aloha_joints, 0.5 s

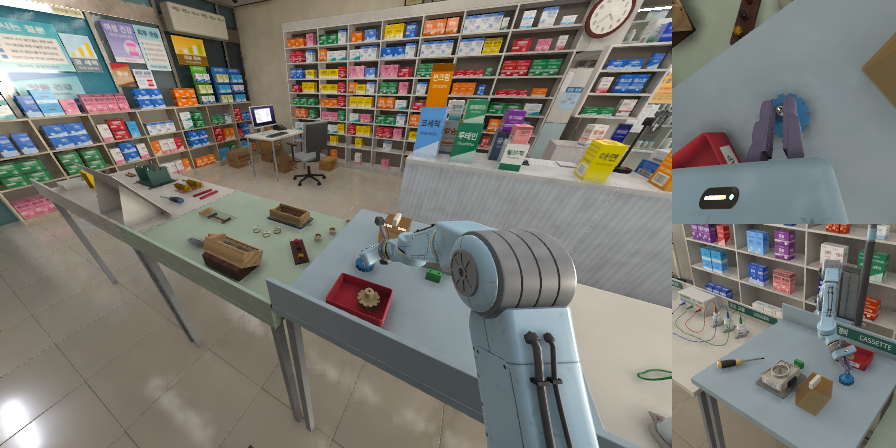R joints -31 36 -3 94 -80 -34 -104, 602 409 69, 36 74 -57, 90 -43 1, 10. Torso joints 579. Base. Camera 19 226 552, 75 39 -53, 46 -89 0
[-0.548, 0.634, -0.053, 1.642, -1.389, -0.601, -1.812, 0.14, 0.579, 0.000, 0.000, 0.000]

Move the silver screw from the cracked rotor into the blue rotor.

[-0.544, 0.646, -0.047, 1.651, -1.352, -0.598, -1.858, 0.00, 0.579, 0.000, 0.000, 0.000]
